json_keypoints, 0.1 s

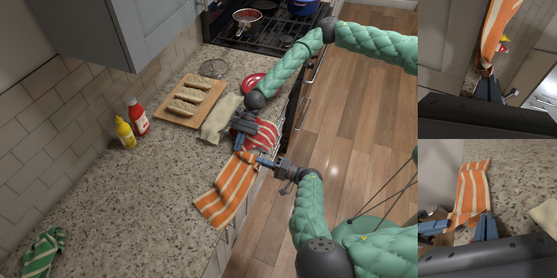R 796 -184 465, 33 74 -58, 91 -41 0, 2. L 708 -130 451, 91 -41 0, 6 14 99, 3. Base. Camera 789 516 1366, 11 -64 -76, -99 -7 -8
{"right": {"points": [756.1, -273.1, 535.3, 785.8, -179.6, 465.2, 806.1, -188.6, 465.3]}, "left": {"points": [598.9, -80.9, 450.8, 708.9, -128.8, 462.5, 707.5, -132.0, 439.7]}, "base": [0.0, 0.0, 0.000]}

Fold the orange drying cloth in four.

{"right": {"points": [754.9, -274.7, 532.8, 785.8, -181.0, 463.7, 804.1, -189.1, 463.8]}, "left": {"points": [598.3, -81.3, 448.1, 708.2, -129.5, 458.7, 707.1, -132.1, 437.9]}}
